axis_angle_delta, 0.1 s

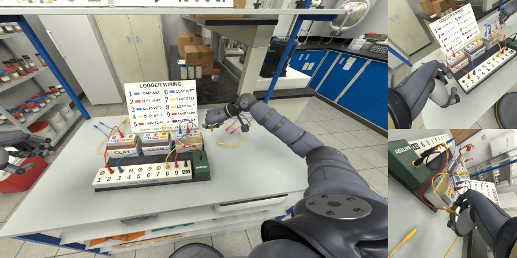R 556 -301 127, 39 -6 -92, 27 96 6, 0, tips 16 36 106, 19 55 108, 7 45 63, -10 43 55, -22 42 51. L 499 298 243, -17 -30 -94, -86 51 -1, 14, tips 17 -27 107, 17 -68 108, 6 -43 74, -10 -41 66, -21 -39 60. Base. Head -22 42. Camera 127 -32 570, 69 -28 -67, -38 -92 0

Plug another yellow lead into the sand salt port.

right position: 0.3 0.6 0.4; rotation: -0.05 -0.70 0.72 9.1; thumb: 0.4 1.7 -1.0; index: 0.4 -1.7 -1.1; middle: 0.0 0.0 0.0; ring: 0.0 0.0 0.0; little: 0.0 0.0 0.0
left position: 0.0 0.0 0.0; gripper: 1.4; thumb: 0.0 0.0 0.0; middle: 0.0 0.0 0.0; little: 0.1 0.0 0.0
base: 0.0 0.0 0.0
head: 0.1 0.0
